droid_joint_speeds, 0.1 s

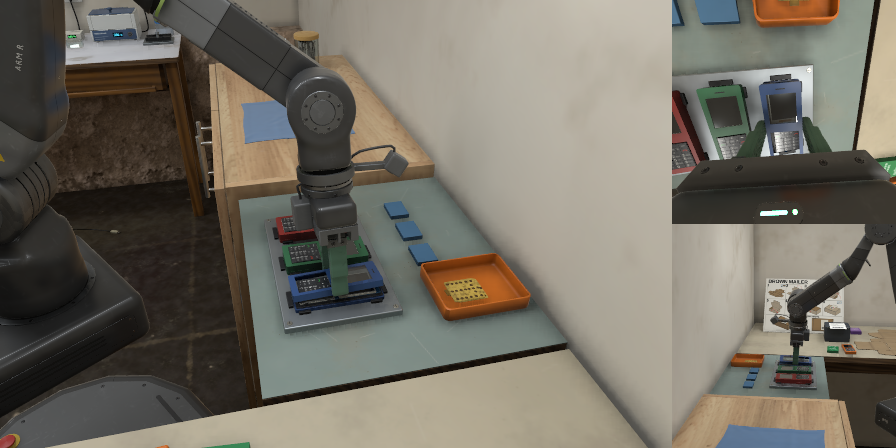R joints 45 33 94 -10 50 -6, 325 -399 42, -5 -14 -99, -53 -83 14, 51. Torso joints 322. Camera -47 -774 469, 59 59 -55, 70 -71 -1

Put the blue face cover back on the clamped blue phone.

[0.00, 0.03, -0.02, 0.00, -0.01, 0.00, 0.62, 0.000]
